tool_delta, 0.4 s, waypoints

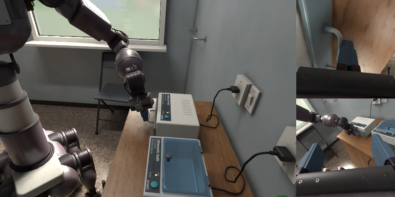R -331 116 231, 69 7 72, 70 18 -69, 94. L -1 455 614, 27 95 -14, -94 29 15, 0. Camera 500, 1 51 86, 100 -2 0

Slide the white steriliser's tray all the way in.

R501500501501500500500 L502500487501500500500
